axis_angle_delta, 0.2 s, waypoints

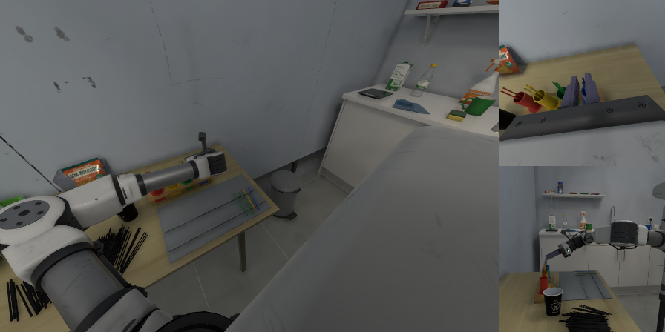R 809 -251 151, 90 -5 -42, -6 -100 0, 13. Base. Camera 234 -56 570, 58 -50 -64, -66 -75 0

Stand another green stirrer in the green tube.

position: -0.7 -0.1 0.3; rotation: 0.13 0.99 0.00 3.6
base: 0.0 0.0 0.0
